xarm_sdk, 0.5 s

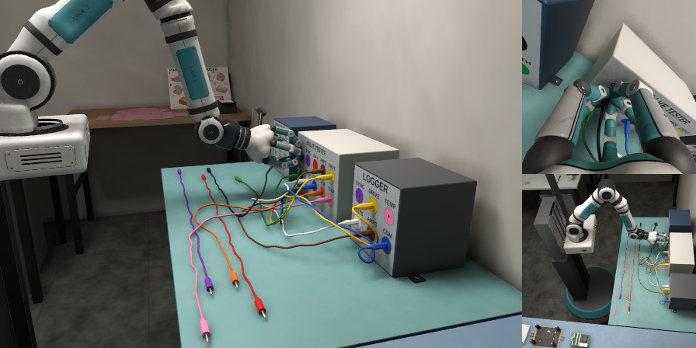R 694 -4 116, 94 -10 -32, -20 -94 -28, 7, tips 0 -10 142, 10 -3 142, 5 8 142, -6 14 145, -12 -9 144. Base. Camera 217 -1003 393, 33 90 -29, 94 -35 -1
arm.set_servo_cartesian([693.7, -4.4, 115.8, -138.9, -64.6, -50.1])
arm.set_gripper_position(35)
arm.move_thumb(0.0, -9.6, 141.7)
arm.move_index(9.5, -2.7, 141.6)
arm.move_middle(4.6, 8.0, 141.8)
arm.move_ring(-6.0, 13.6, 144.6)
arm.move_little(-11.7, -9.4, 143.7)
base.move(0.0, 0.0, 0.0)

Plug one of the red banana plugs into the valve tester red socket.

arm.set_servo_cartesian([656.7, -7.4, 139.3, -139.8, -63.1, -50.3])
arm.set_gripper_position(175)
arm.move_thumb(0.0, -23.5, 146.3)
arm.move_index(23.0, -7.5, 146.9)
arm.move_middle(13.8, 19.6, 146.6)
arm.move_ring(-15.2, 19.8, 146.7)
arm.move_little(-23.0, -7.9, 146.4)
